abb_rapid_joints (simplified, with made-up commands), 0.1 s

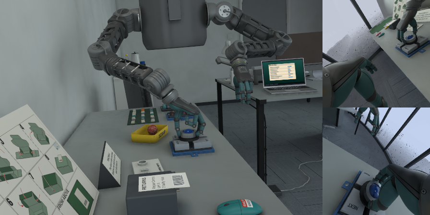R joints 60 22 -81 65 95 -50 -53, 572 -25 62, 0 -1 -100, 12 99 -1, 51, tips 14 10 124, 24 77 125, 6 75 125, -10 41 58. L joints 7 61 -39 136 16 -73 62, 400 224 132, 1 0 -100, -100 -1 -1, 88, tips 15 5 124, 24 -98 125, 6 -99 125, -10 -40 66. Torso joints 435. Base. Camera 1637 -166 391, -98 4 -21, 6 100 -8
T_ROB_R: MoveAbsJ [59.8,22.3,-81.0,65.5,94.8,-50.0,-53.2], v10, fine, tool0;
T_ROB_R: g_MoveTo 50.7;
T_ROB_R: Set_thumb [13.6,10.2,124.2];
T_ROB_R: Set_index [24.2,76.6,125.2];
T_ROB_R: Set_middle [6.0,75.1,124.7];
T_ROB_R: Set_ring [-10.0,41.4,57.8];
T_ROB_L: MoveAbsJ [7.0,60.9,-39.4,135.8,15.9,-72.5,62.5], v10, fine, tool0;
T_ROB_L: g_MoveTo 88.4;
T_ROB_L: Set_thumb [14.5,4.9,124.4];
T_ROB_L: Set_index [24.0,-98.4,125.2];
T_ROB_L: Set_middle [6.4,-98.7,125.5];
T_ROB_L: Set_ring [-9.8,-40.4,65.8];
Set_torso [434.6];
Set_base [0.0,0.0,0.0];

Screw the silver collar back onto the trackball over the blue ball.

T_ROB_R: MoveAbsJ [59.9,26.8,-85.1,75.1,79.7,-39.5,-22.3], v400, fine, tool0;
T_ROB_R: g_MoveTo 36.1;
T_ROB_R: Set_thumb [17.0,40.2,118.6];
T_ROB_R: Set_index [22.5,60.8,122.3];
T_ROB_R: Set_middle [5.3,61.0,120.3];
T_ROB_R: Set_ring [-10.0,42.1,56.4];
T_ROB_L: MoveAbsJ [6.9,61.0,-39.3,135.9,15.9,-72.6,62.5], v10, fine, tool0;
T_ROB_L: g_MoveTo 88.3;
T_ROB_L: Set_thumb [14.6,4.8,124.4];
T_ROB_L: Set_index [23.9,-99.1,125.2];
T_ROB_L: Set_middle [6.3,-99.7,125.4];
T_ROB_L: Set_ring [-9.8,-40.4,65.9];
